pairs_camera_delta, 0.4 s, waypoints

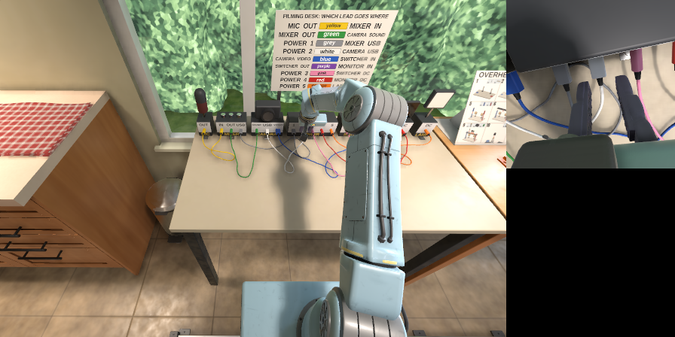R 211 -167 943, 0 37 93, 100 1 0, 25. Base. Head 0 49. Camera 1469, 0 -66 -75

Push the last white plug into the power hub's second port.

position x=-1 y=+11 z=-101 rotation rx=-11.2 ry=+0.1 rz=+0.1 grip=+12 | base forward=+0 left=+0 turn_left=+0.0 | head pan=-0.1 tilt=+0.0
